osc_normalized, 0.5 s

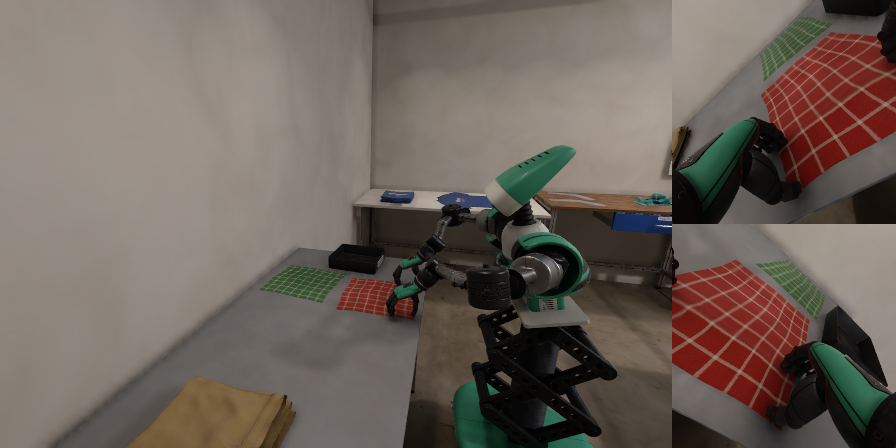R 467 -110 19, 1 1 -100, 100 -5 1, 58, tips 15 11 124, 21 83 125, 4 83 125, -12 84 122, -28 86 110. L 473 118 19, 2 1 -100, -100 6 -2, 57, tips 15 -10 124, 21 -83 126, 4 -83 126, -12 -84 122, -27 -86 109. Base. Camera 447 1224 681, 23 -93 -29, -97 -24 -1

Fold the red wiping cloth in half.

[-0.001, -0.003, -0.013, 0.000, 0.000, 0.000, -0.20, 0.000, 0.000, 0.000, 0.000, 0.000, 0.000, 0.000, 0.000, 0.000, 0.000, 0.000, 0.000, 0.000, 0.000, 0.000, -0.001, -0.001, -0.016, 0.000, 0.000, 0.000, -0.19, 0.000, 0.000, 0.000, 0.000, 0.000, 0.000, 0.000, 0.000, 0.000, 0.000, 0.000, 0.000, 0.000, 0.000, 0.000, 0.000, 0.000, 0.000]
